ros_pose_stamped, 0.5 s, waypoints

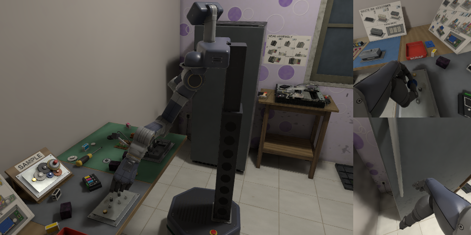R 180 -764 136, 40 -36 -84, -67 -75 0, 96, tips 15 -12 123, 21 106 124, 4 106 125, -13 107 122, -28 104 102. L 324 641 83, 44 2 -90, 7 -100 1, 2, tips 18 -34 106, 18 -58 108, 6 -44 66, -10 -41 60, -21 -40 54. Base. Camera -71 1358 733, 18 -90 -40, -98 -20 1
right_pose: {position: {x: 0.1802, y: -0.7644, z: 0.1365}, orientation: {x: 0.897, y: -0.343, z: 0.260, w: 0.099}}
right_gripper: {position: 0.0960}
right_thumb: {thumb_x: 0.0149, thumb_y: -0.0121, thumb_z: 0.1231}
right_index: {index_x: 0.0211, index_y: 0.1057, index_z: 0.1242}
right_middle: {middle_x: 0.0040, middle_y: 0.1063, middle_z: 0.1253}
right_ring: {ring_x: -0.0125, ring_y: 0.1067, ring_z: 0.1216}
right_little: {little_x: -0.0281, little_y: 0.1044, little_z: 0.1022}
left_pose: {position: {x: 0.3239, y: 0.6411, z: 0.0835}, orientation: {x: -0.974, y: -0.037, z: -0.224, w: 0.003}}
left_gripper: {position: 0.0023}
left_thumb: {thumb_x: 0.0184, thumb_y: -0.0341, thumb_z: 0.1063}
left_index: {index_x: 0.0183, index_y: -0.0583, index_z: 0.1076}
left_middle: {middle_x: 0.0064, middle_y: -0.0445, middle_z: 0.0663}
left_ring: {ring_x: -0.0100, ring_y: -0.0412, ring_z: 0.0596}
left_little: {little_x: -0.0215, little_y: -0.0401, little_z: 0.0540}
base: {forward: 0.0000, left: 0.0000, turn_left: 0.000}

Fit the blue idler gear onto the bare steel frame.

right_pose: {position: {x: 0.1801, y: -0.7646, z: 0.1363}, orientation: {x: 0.897, y: -0.342, z: 0.261, w: 0.099}}
right_thumb: {thumb_x: 0.0149, thumb_y: -0.0120, thumb_z: 0.1231}
left_pose: {position: {x: 0.3225, y: 0.6461, z: 0.0617}, orientation: {x: -0.974, y: -0.039, z: -0.223, w: 0.007}}
left_gripper: {position: 0.0006}
left_thumb: {thumb_x: 0.0188, thumb_y: -0.0368, thumb_z: 0.1051}
left_index: {index_x: 0.0193, index_y: -0.0556, index_z: 0.1067}
left_middle: {middle_x: 0.0064, middle_y: -0.0445, middle_z: 0.0673}
left_ring: {ring_x: -0.0101, ring_y: -0.0414, ring_z: 0.0595}
left_little: {little_x: -0.0209, little_y: -0.0402, little_z: 0.0544}
base: {forward: 0.0001, left: 0.0002, turn_left: -0.001}
